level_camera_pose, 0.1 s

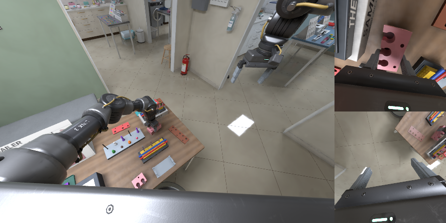R 358 304 420, 0 100 0, -100 0 4, 110. L -116 781 451, 0 100 0, 72 0 -69, 54. Base. Camera 1619, 0 78 62, 100 0 0
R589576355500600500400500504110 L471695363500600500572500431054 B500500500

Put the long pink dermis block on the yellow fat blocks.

L471695363500600500572500431043
